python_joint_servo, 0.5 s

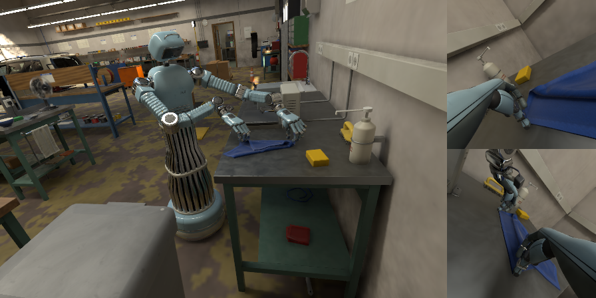R joints 61 6 -64 92 4 -92 77, 525 165 906, 5 0 -100, 100 7 5, 26, tips 16 69 127, 24 111 127, 6 112 127, -11 115 122, -28 117 106. L joints 48 48 -25 59 60 -42 -5, 727 339 906, 5 -1 -100, -99 14 -5, 33, tips 16 -65 127, 25 -113 128, 6 -114 127, -11 -114 122, -28 -117 106. Torso joints 406. Camera 1452 -525 1417, -77 46 -44, 56 82 -12
right.servo_j([1.068, 0.108, -1.116, 1.602, 0.076, -1.605, 1.342])
right.gripper.move(0.026)
right.move_thumb(0.016, 0.069, 0.127)
right.move_index(0.024, 0.111, 0.127)
right.move_middle(0.006, 0.112, 0.127)
right.move_ring(-0.011, 0.115, 0.122)
right.move_little(-0.028, 0.117, 0.106)
left.servo_j([0.838, 0.836, -0.436, 1.025, 1.046, -0.737, -0.079])
left.gripper.move(0.033)
left.move_thumb(0.016, -0.065, 0.127)
left.move_index(0.025, -0.113, 0.128)
left.move_middle(0.006, -0.114, 0.127)
left.move_ring(-0.011, -0.114, 0.122)
left.move_little(-0.028, -0.117, 0.106)
torso.move(0.406)

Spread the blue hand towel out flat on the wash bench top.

right.servo_j([1.051, 0.105, -1.128, 1.576, 0.060, -1.573, 1.350])
right.gripper.move(0.022)
right.move_thumb(0.016, 0.069, 0.128)
right.move_index(0.025, 0.107, 0.127)
right.move_middle(0.006, 0.108, 0.127)
right.move_ring(-0.011, 0.110, 0.122)
right.move_little(-0.028, 0.112, 0.106)
left.servo_j([0.841, 0.811, -0.440, 0.975, 1.056, -0.709, -0.115])
left.gripper.move(0.023)
left.move_thumb(0.016, -0.069, 0.128)
left.move_index(0.025, -0.107, 0.128)
left.move_middle(0.006, -0.109, 0.127)
left.move_ring(-0.011, -0.109, 0.122)
left.move_little(-0.028, -0.112, 0.106)
